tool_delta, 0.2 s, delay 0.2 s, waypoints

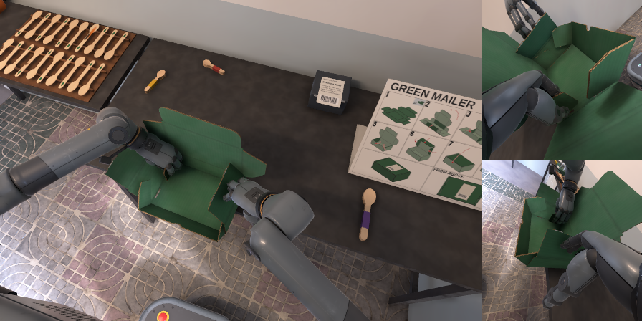R 12 752 257, -1 100 0, -62 0 78, 96, tips 17 -12 122, 29 106 123, 6 108 124, -18 107 121. L -211 849 424, 10 99 9, -93 6 35, 0, tips 18 -39 122, 24 -53 125, 6 -51 124, -13 -50 120. Base. Camera 1659, 0 88 47, 100 0 0

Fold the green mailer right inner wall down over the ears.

R508502501503501519500t500501500i501503499m500499500r500500500 L501502509500502500500t501485495i499512495m500504497r500501500 B500500500
